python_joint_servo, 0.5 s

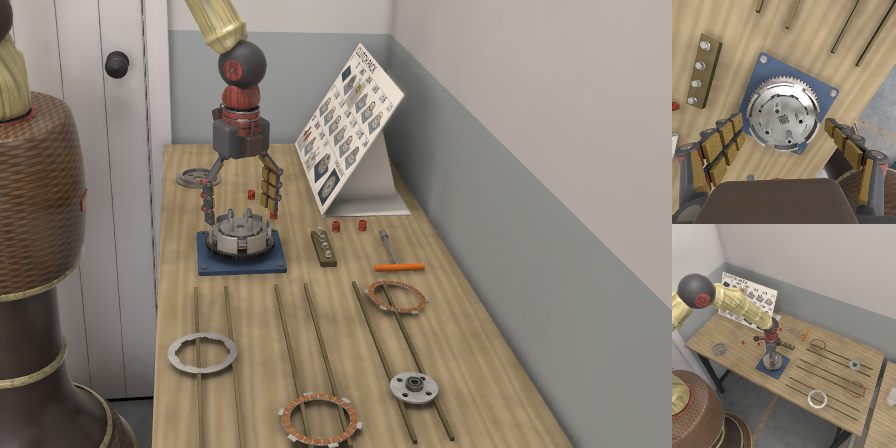R joints 22 19 36 93 0 32 35, 527 -200 907, -1 1 -100, -84 -54 0, 114. Torso joints 279. Base. Camera 556 -1539 1544, 10 89 -44, 99 -8 6
arm.servo_j([0.386, 0.327, 0.634, 1.622, 0.007, 0.564, 0.607])
arm.gripper.move(0.114)
torso.move(0.279)
base.move(0.000, 0.000, 0.000)

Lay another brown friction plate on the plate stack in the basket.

arm.servo_j([0.386, 0.302, 0.619, 1.630, 0.006, 0.597, 0.608])
